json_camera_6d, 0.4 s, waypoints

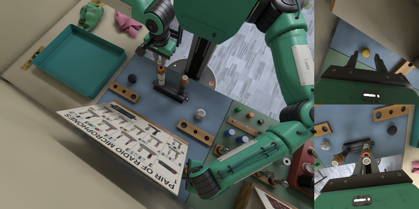R 12 -184 603, 3 33 94, -84 -50 20, 23. L 138 299 625, -2 30 95, 17 -94 30, 50. Base. Camera 745, -4 -33 -94
{"right": {"position": [0.012, -0.184, 0.603], "rotation": [-0.540, 0.800, -0.263, -0.841, -0.501, 0.204], "gripper": 0.023}, "left": {"position": [0.138, 0.299, 0.625], "rotation": [-0.985, -0.171, 0.029, 0.172, -0.938, 0.300], "gripper": 0.050}, "base": [0.000, 0.000, 0.000]}

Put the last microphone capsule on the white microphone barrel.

{"right": {"position": [0.013, -0.176, 0.612], "rotation": [-0.540, 0.798, -0.267, -0.841, -0.500, 0.207], "gripper": 0.000}, "left": {"position": [0.138, 0.298, 0.626], "rotation": [-0.985, -0.171, 0.029, 0.172, -0.938, 0.300], "gripper": 0.050}, "base": [0.000, 0.000, 0.000]}
